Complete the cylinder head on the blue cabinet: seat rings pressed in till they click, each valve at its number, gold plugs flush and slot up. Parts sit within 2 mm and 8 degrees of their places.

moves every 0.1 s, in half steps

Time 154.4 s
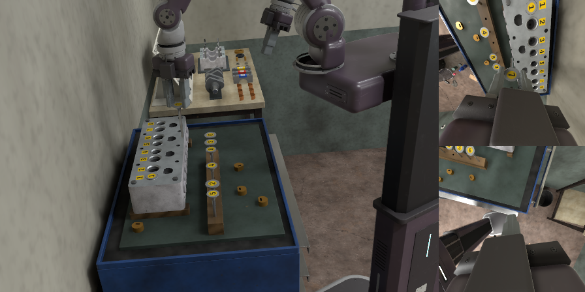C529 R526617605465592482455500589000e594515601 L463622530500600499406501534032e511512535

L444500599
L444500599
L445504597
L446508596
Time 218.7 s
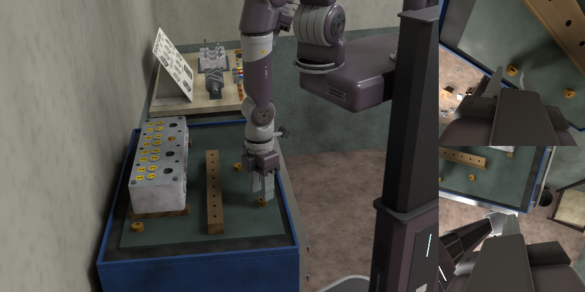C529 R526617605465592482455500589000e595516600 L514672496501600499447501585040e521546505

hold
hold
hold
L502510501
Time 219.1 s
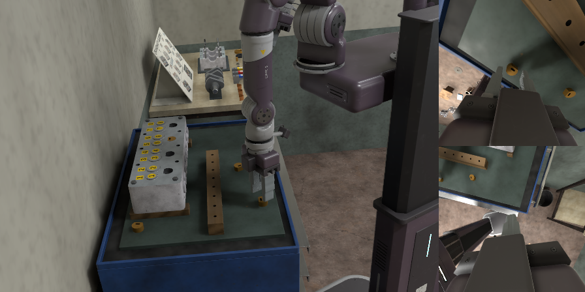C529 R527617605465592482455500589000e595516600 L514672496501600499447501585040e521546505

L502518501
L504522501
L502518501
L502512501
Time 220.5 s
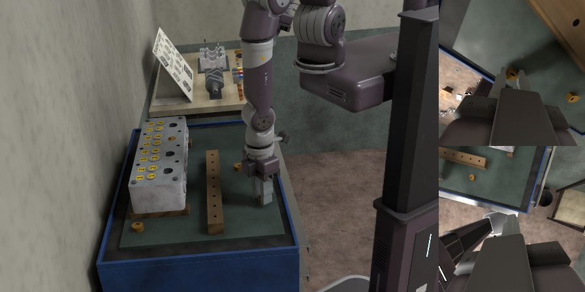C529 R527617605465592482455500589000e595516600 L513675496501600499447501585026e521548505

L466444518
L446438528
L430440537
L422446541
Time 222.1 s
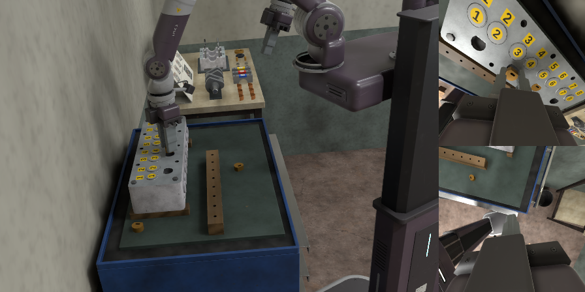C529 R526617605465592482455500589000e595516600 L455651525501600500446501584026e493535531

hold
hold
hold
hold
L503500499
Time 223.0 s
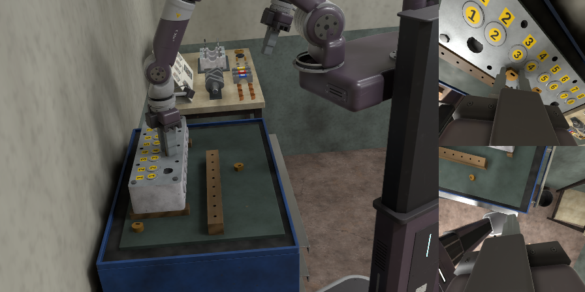C529 R526617605465592482455500589000e595516600 L455654524500600501446500584026e492537530

L503510499
L503508499
hold
hold
hold
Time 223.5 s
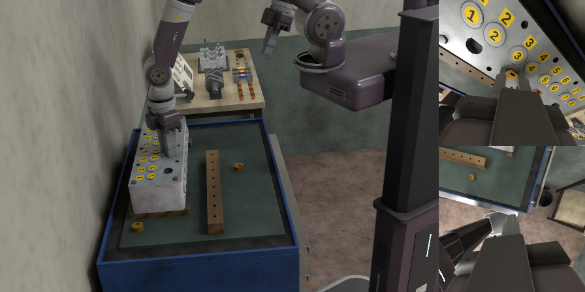C529 R527617605465592482455500589000e595516600 L454654524500600501446499584026e491538530

L504504501500500500510
L504504501500500500507
hold
hold
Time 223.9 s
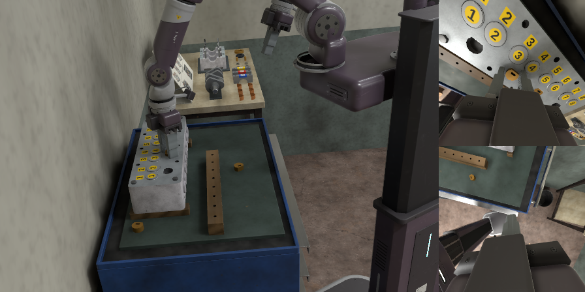C529 R527617605465592482455500589000e595516600 L455654524500600500446500584033e491538530

L500502500
L500490500
L502478501499500502500
L502478501
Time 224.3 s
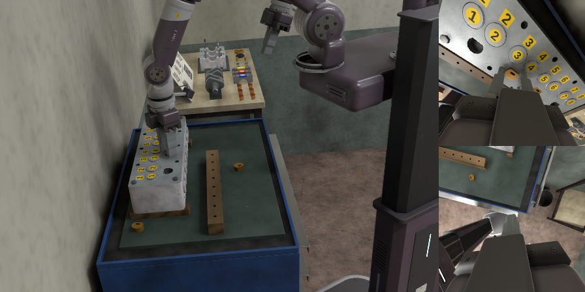C529 R526617605465592482455500589000e595516600 L454653524500600500446500584033e492536530

L504486499499500502467
hold
L503500499
L503510499
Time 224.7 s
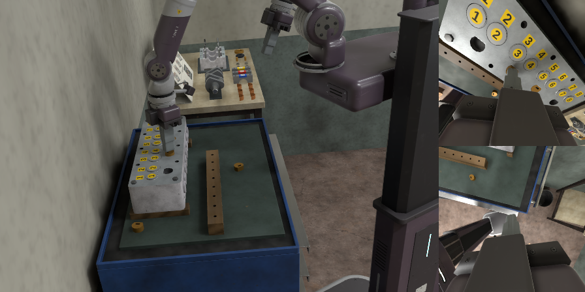C529 R527617605465592482455500589000e595516600 L455651524500600500446500584000e493535530

L503520499
L502524501
L502526501
L502526501
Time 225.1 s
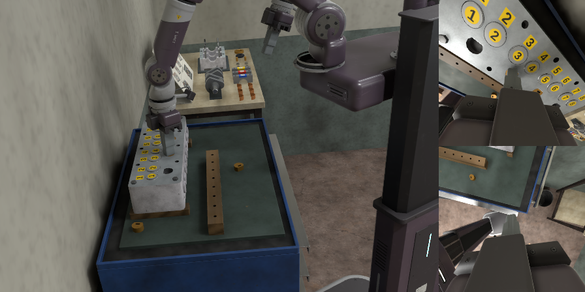C529 R527617605465592482455500589000e595516600 L455654524499600500446500584000e491538530

L503526499
hold
L503528499
hold
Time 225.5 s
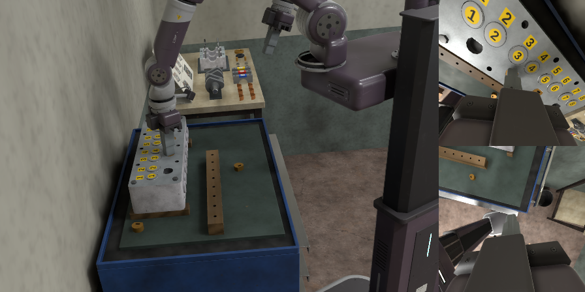C529 R527617605465592482455500589000e595516600 L455654524500600500446500584000e491538530

hold
L503516499
L504500499
L510470501
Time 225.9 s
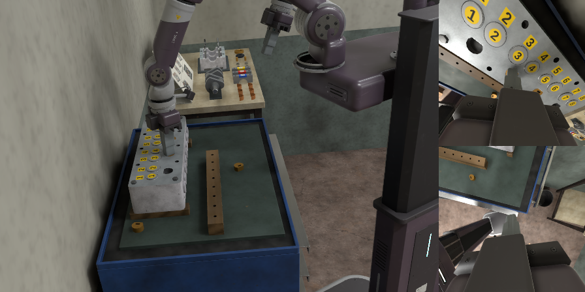C529 R526617605465592482455500589000e595516600 L455654524500600500446500584000e491538530

L523442506
L557442518
L589466531500502500536
L600498535
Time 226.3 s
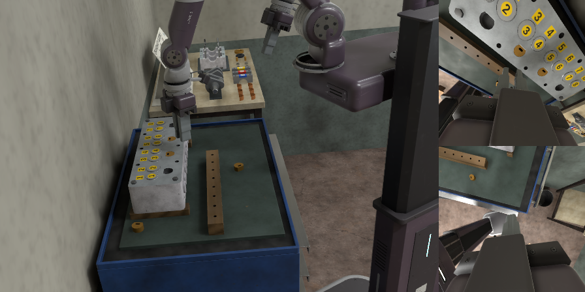C529 R527617605465592482455500589000e595516600 L465645528499600500446500584016e500527533

L598526534
L593546532
L589554531498500499500
L585560529498502499500
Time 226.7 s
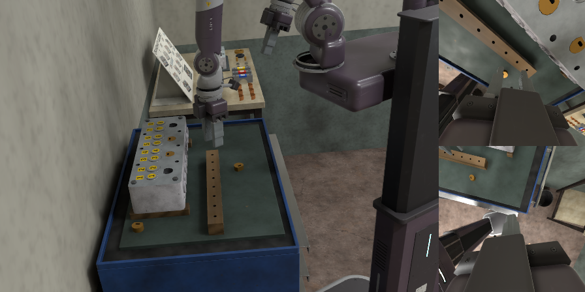C529 R526617605465592482455500589000e595516600 L486655535500600499446501584036e502528536

L581562528
L572566523
L559566518
L538554511
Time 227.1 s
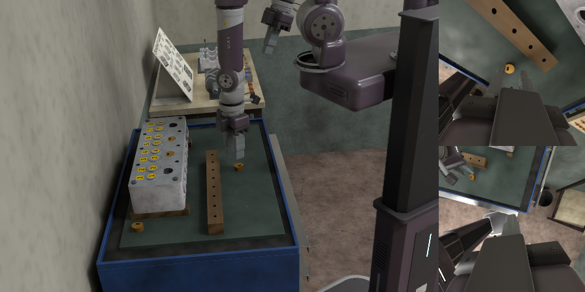C529 R527617605465592482455500589000e595516600 L499669540500600498447501585036e511541540

L518536502
L506518500
L506506500
hold
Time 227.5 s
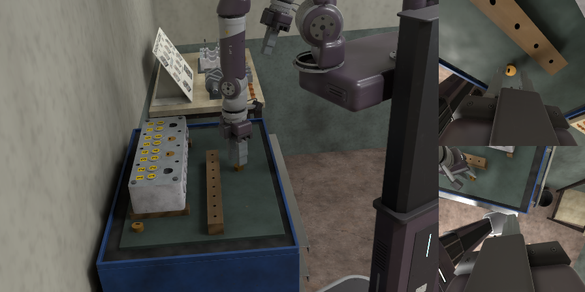C529 R526617605465592482455500589000e595516600 L500673540500600499447501585036e512546541

hold
L504498499
hold
hold
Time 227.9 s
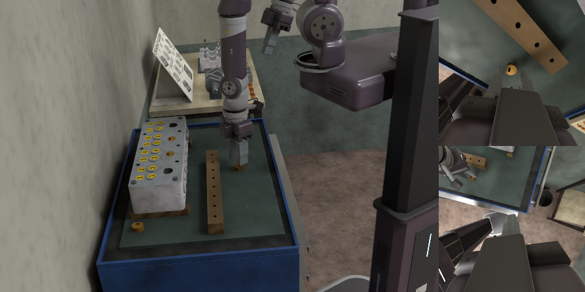C529 R527617605465592482455500589000e595516600 L500672540500600499447501585036e512546541

L501508498
L503518497500498500500
L503522497
L503518499
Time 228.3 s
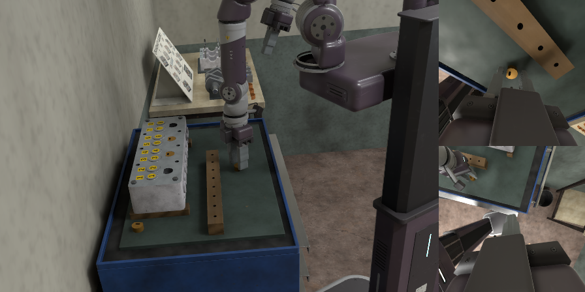C529 R527617605465592482455500589000e595516600 L500676539500600499446501584036e512549540

L502510501
L502506501500500500464
hold
hold
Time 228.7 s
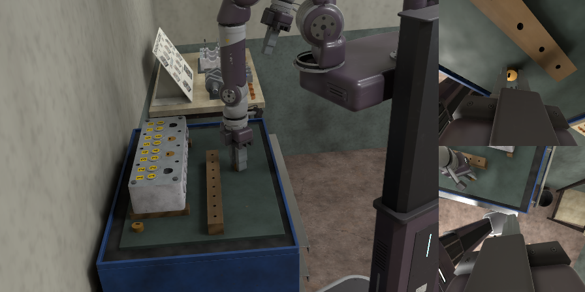C529 R527617605465592482455500589000e595516600 L500678539500600499446501584022e511551540

hold
L503498499
L502488501500502500500
L499476502500508500500
L491462507500528500500
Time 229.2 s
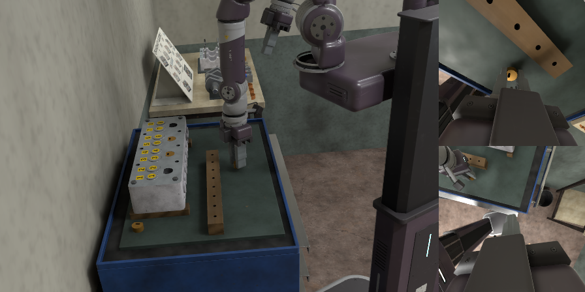C529 R526617605465592482455500589000e595516600 L500674540500600499451501587022e511549540

L480450514500548500500
L464442524500568500500
L452442530500580500500
L451450532499576497500
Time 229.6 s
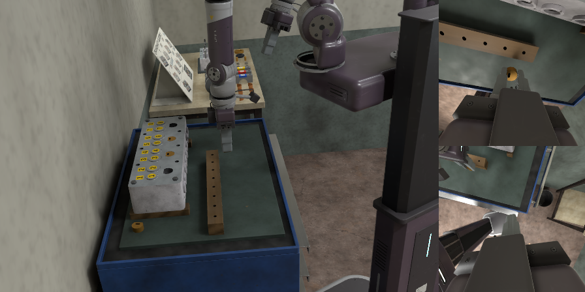C529 R527617605465592482455500589000e595516600 L491663545500600499499501600022e504537544

L453460530499566497500
L457466527500558500500
L467474522500546500500
L478482516500534500500
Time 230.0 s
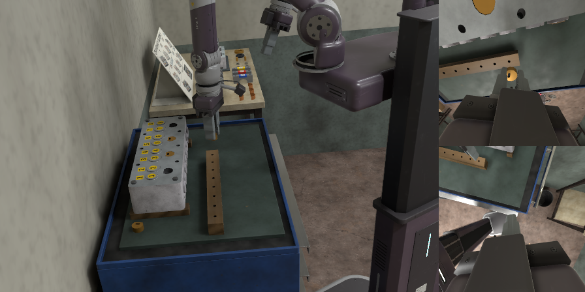C529 R526617605465592482455500589000e595516600 L483657550500600499533501594022e494530549

L483486511502526501500
L484488509502524501500
L484488509501524498500
L483486511501524498500
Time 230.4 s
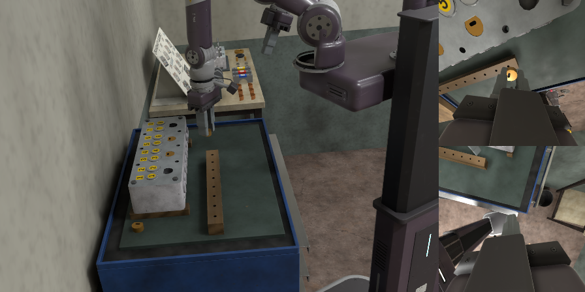C529 R526617605465592482455500589000e595516600 L479654552500600498552502585022e492528551

L482486515503526499500
L467480522503544499500
L444472534502570501500
L428474543500584500500
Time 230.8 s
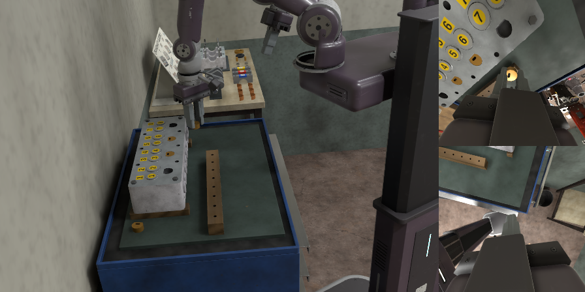C529 R527617605465592482455500589000e595516600 L469650558500600500581500559022e493527553

L425482546500588500500
L430490543499580502500
L441500535501566503500
L462508523501544503500
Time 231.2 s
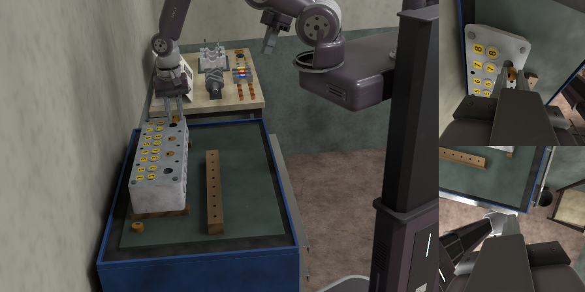C529 R526617605465592482455500589000e595516600 L456649566501600500599499513022e491531557

L482514511501520503500
L495510502
L503504499500500500500
hold
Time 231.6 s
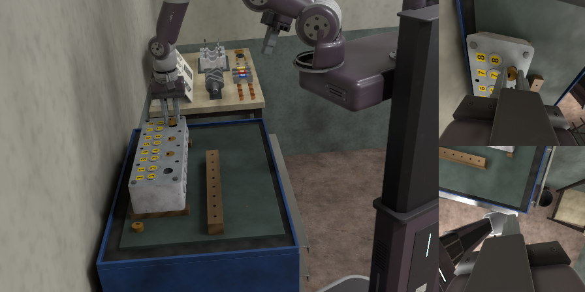C529 R526617605465592482455500589000e595516600 L453651568500600500600500504022e489534558

hold
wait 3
L504496499
L505494498
hold
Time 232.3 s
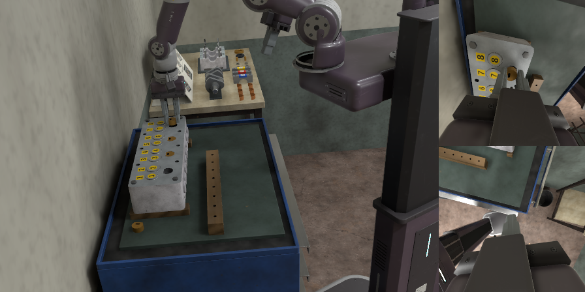C529 R526617605465592482455500589000e595516600 L453651568501600500600499504022e489534558

hold
hold
L503500499
L503504499499498502500
L503510499
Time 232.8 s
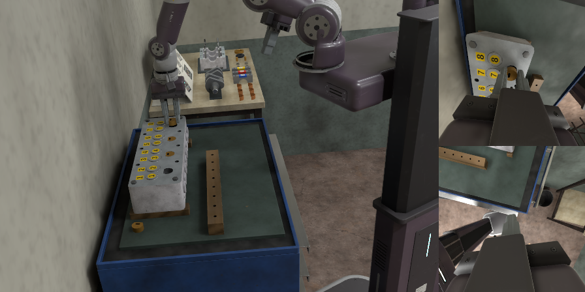C529 R526617605465592482455500589000e595516600 L453652567500600500600500504022e489535558

L503512499
L503514499
L503512499
L503514499
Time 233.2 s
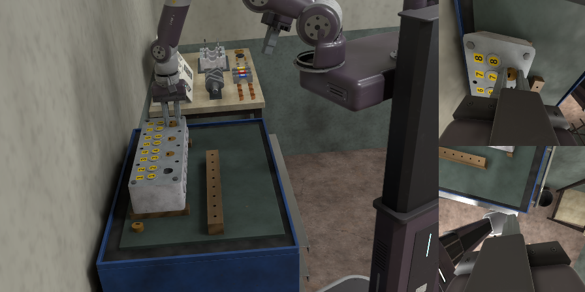C529 R527617605465592482455500589000e595516600 L453654567500600500600500505022e488537558

L503506499
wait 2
L503506499499500502510
L503506499499500502507
hold
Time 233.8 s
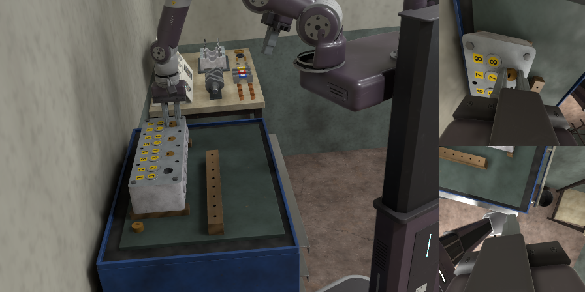C529 R527617605465592482455500589000e595516600 L453654567500600500600500505022e488537558

hold
hold
L504506499500500500500
L504504499
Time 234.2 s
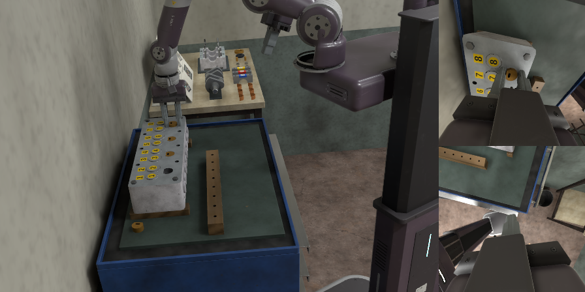C529 R527617605465592482455500589000e595516600 L453654568500600500600500505028e488537558

L503492499
L503478499
L501476498
L503484499500500500471
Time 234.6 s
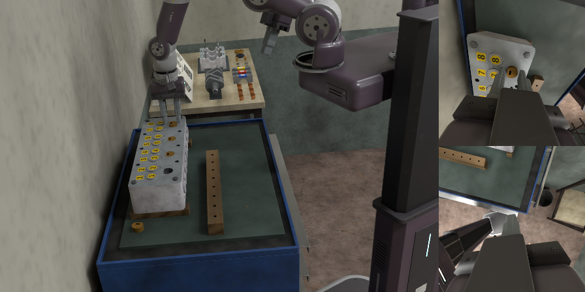C529 R526617605465592482455501589000e595516600 L453652567500600500600500505029e489535558

L503494499
L503500499
L503510499
L503518499
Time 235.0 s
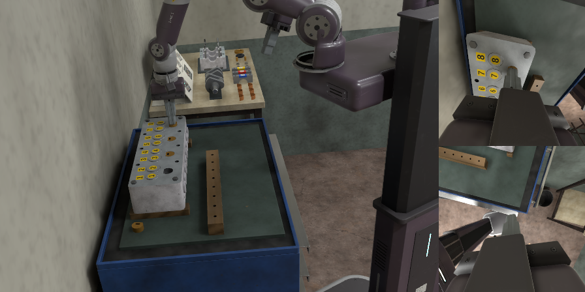C529 R526617605465592482455500589000e595516600 L453653567500600500600500505000e489535558

L503522499
L503526499
L503524499
L503524499
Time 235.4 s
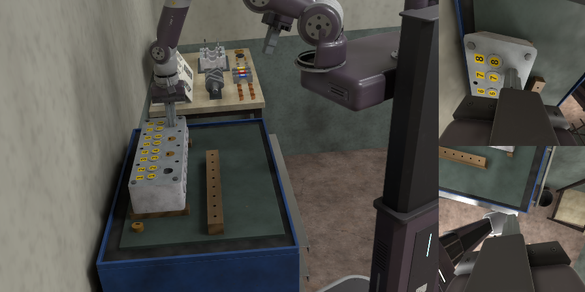C529 R527617605465592482455500589000e595516600 L453655567500600500600500505000e487537558

L503526499500500500500
hold
hold
L503514499
L503500497
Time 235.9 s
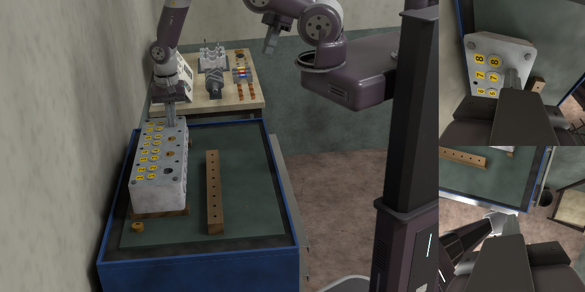C529 R527617605465592482455500589000e595516600 L453655567500600500600500505000e487537558

L503472492500498500500
L499444478501496503500
L498440444502494501500
L494458413502492501540
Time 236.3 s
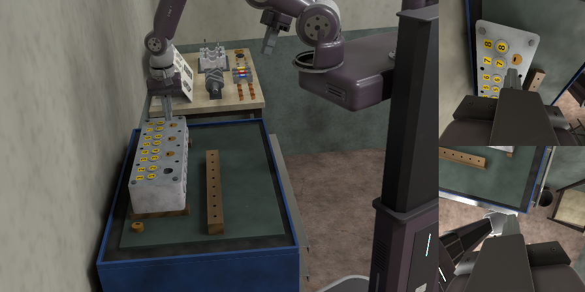C529 R527617605465592482455501589000e595516600 L451645560500600501600500508000e491531554

L487480396502492501500
L482496392502492501500
L482500394503490499500
L483500395502490501500
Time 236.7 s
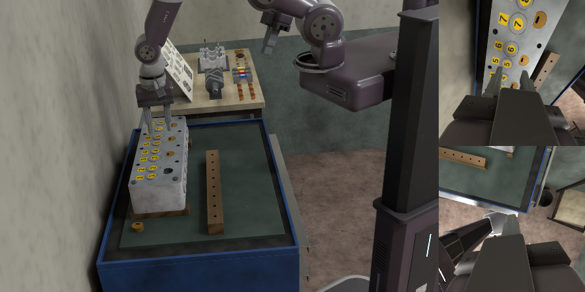C529 R526617605465592482455500589000e595516600 L448644540499600503599500514040e490530539

L486498394502490501500
L487496392502492501500
L485496389502492501500
L485500391499490502500
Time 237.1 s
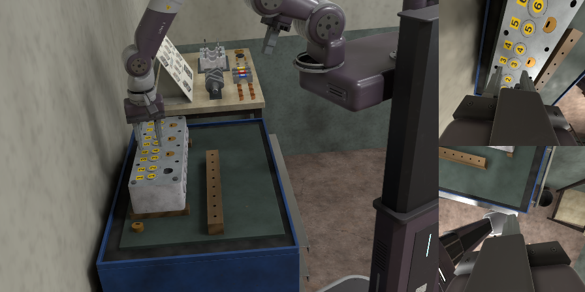C529 R527617605465592482455500589000e595516600 L444644515499600506598500521040e489533525

L482500392499490502500
L483500395502490501500
L484498393502490501500
L484502393501492503500
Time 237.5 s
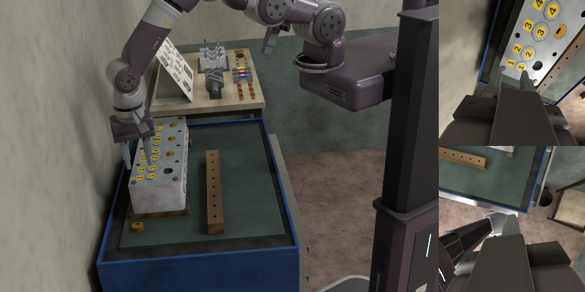C529 R526617605465592482455500589000e595516600 L440644495498600508596500528040e489540512

L486518400501492503500
L488540413502490501500
L492572444500490500500
L496594475499490502500
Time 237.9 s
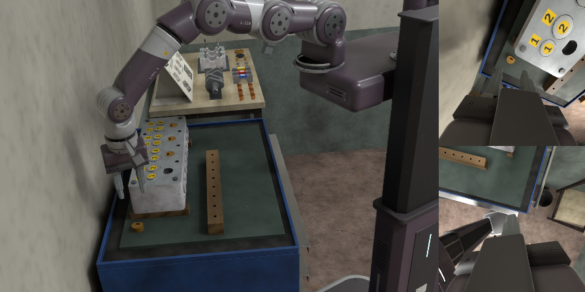C529 R527617605465592482455500589000e595516600 L437655477497600509594499534040e488556501

L498594493501492503500
L502584501501494503500
L501560503499496502500
L501538503
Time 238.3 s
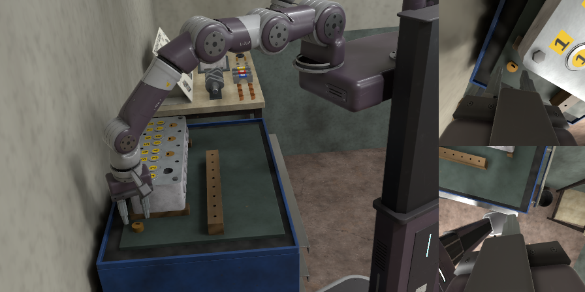C529 R526617605465592482455500589000e595516600 L437670476496599510592499538040e487570499

L501516503
L503504503499500502500
hold
hold
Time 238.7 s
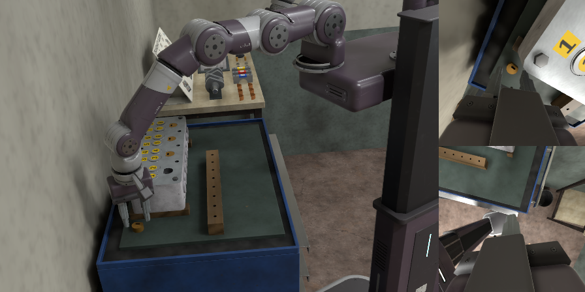C529 R527617605465592482455500589000e595516600 L437672477496599510592500538040e486572499

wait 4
L501498503
hold
hold
hold
L504508499500498500500
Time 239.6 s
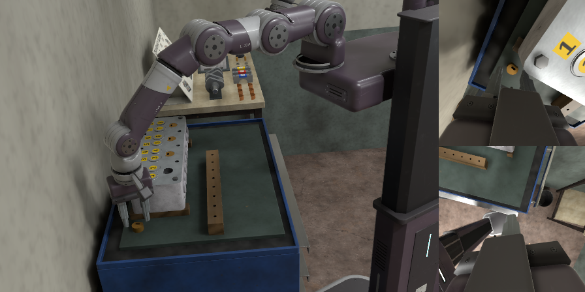C529 R527617605465592482455500589000e595516600 L436672477496599510592500538040e486572499

L505518498500496500500
L505522498
L503518499
L504512501
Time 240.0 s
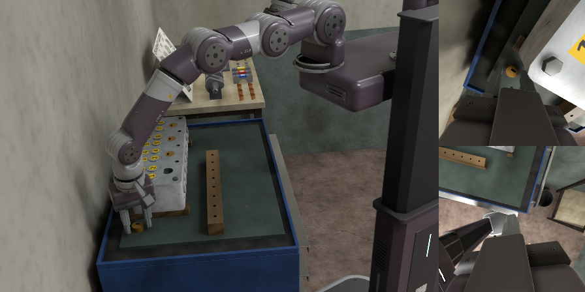C529 R527617605465592482455500589000e595516600 L437677476496599510592500540040e486576499

L502502501500500500460
hold
L504498501
hold
L504496501
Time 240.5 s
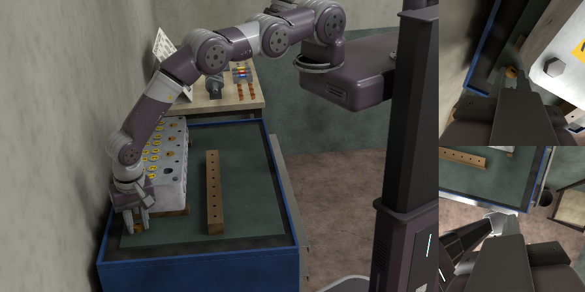C529 R527617605465592482455500589000e595516600 L437677476496599510592500540026e486577499

L504488501500498500500
L504476501499492502500
L504452501499474502500
L505432504502454501500
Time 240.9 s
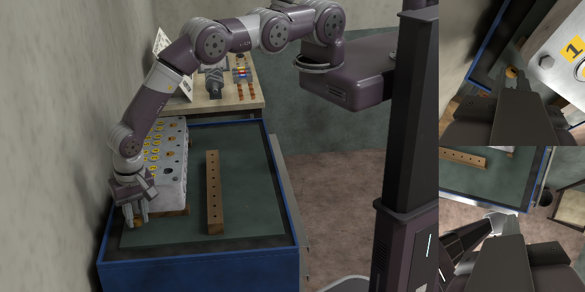C529 R526617605465592482455500589000e595516600 L437671476494599509586501552026e487571499

L506408506502434501500
L509396510502420501500
L516392520503414499500
L526398534503412499500
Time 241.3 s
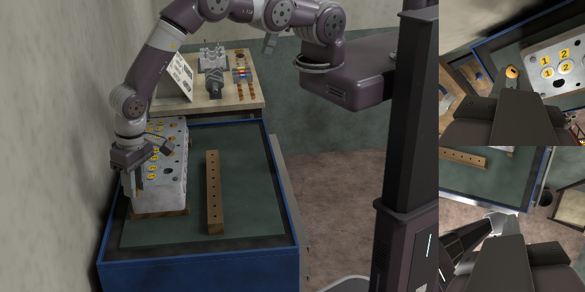C529 R527617605465592482455500589000e595516600 L439650479489599505543500590026e490549502

L542422557501412498500
L556452577501410498500
L565484588503412499500
L565506588502414501500
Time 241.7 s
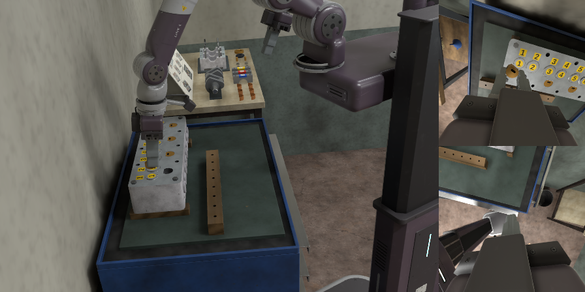C529 R527617605465592482455500589000e595516600 L451642495489599497480501598026e496530513

L550526568502426501500
L534540548502440501500
L519538524503466499500
L508528507502488501500
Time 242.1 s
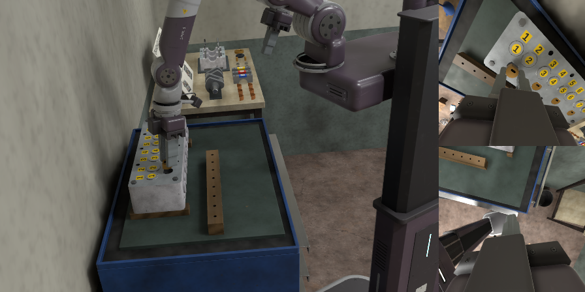C529 R526617605465592482455500589000e595516600 L457650503491599494447500585026e494530518

L504512501
hold
hold
hold
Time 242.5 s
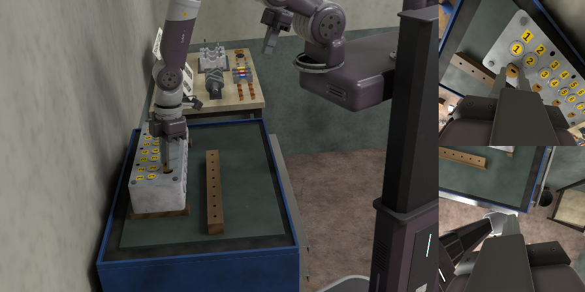C529 R527617605465592482455500589000e595516600 L457651504490599494447500585026e493531518

hold
hold
hold
hold
